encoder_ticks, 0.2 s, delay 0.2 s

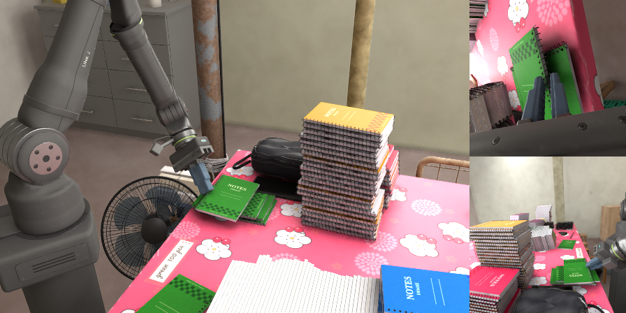R joints -18 40 118 -59 55 36, 385 -44 46, 6 -72 -69, -50 58 -65, 10. Camera 14 -957 679, 39 78 -48, 89 -46 -4
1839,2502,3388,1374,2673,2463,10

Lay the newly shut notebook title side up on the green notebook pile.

1839,2510,3382,1373,2668,2462,25
